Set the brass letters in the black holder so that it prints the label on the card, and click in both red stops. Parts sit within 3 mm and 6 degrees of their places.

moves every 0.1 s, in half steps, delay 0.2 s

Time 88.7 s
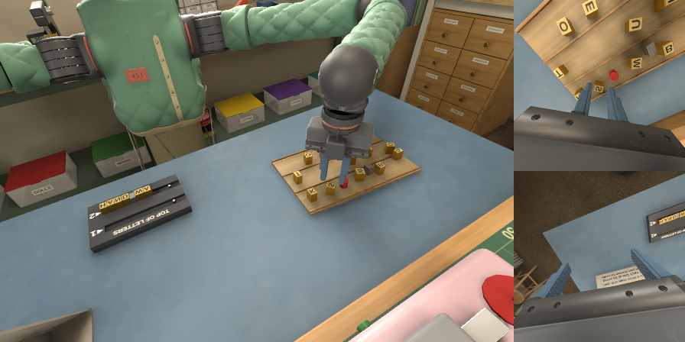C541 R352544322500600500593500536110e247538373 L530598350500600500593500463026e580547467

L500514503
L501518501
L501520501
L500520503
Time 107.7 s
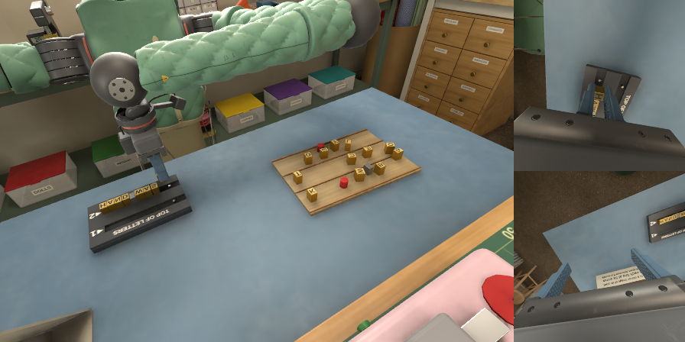C541 R351544322500600500593500536110e248538373 L438596358500600501547501412017e548540418

hold
hold
hold
hold
L503496503
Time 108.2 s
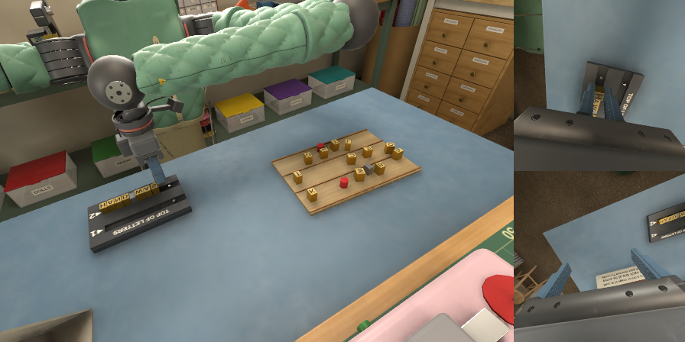C541 R351544322500600500593500536110e247538373 L437597358500600501547501412017e548540418

hold
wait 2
L503504503
L503510503
L503514503500502500500
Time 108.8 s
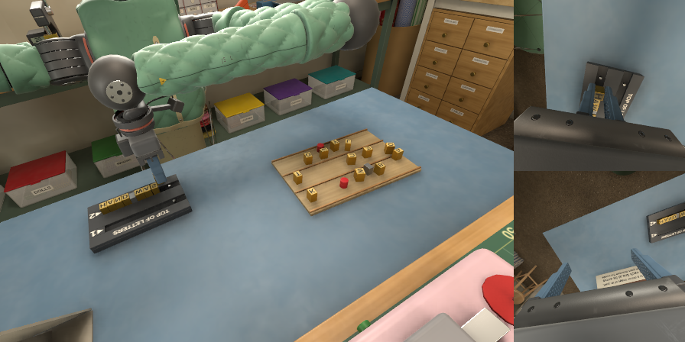C541 R351544322500600500593500536110e247538373 L438597358500600501547501412017e548540418

L501516501
L500516503
R501496504 L500514503
L500510503
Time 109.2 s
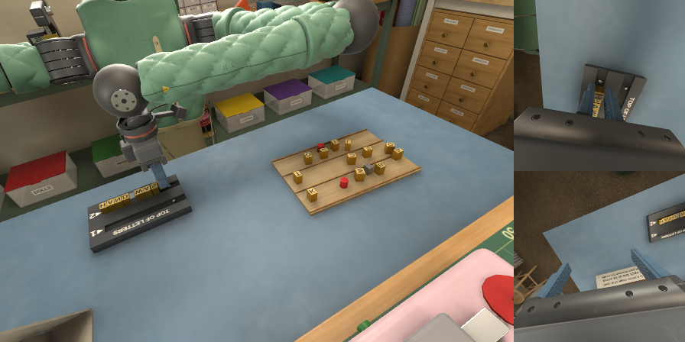C541 R351544322500600500593500536110e247538373 L438601358500600501546501411017e549542418

L499506501
L499502501
hold
hold
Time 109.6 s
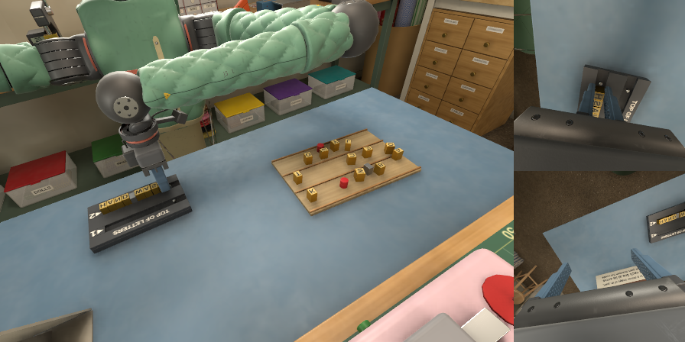C541 R351544322500600500593500536110e247538373 L438603358500600501546501411017e548544417

L501500501500500500514
L501500501500500500509
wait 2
L500492503
L500482503
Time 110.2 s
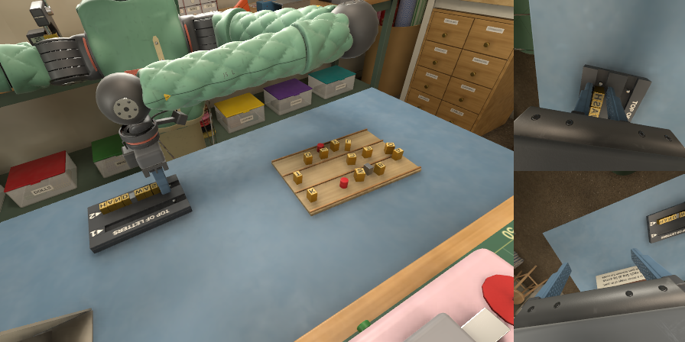C541 R351544322500600500593500536110e247538373 L438604357500600501546501411026e548544417

L503474503
L506466503
L520466506500506500500
L544472507500516500500e523492525
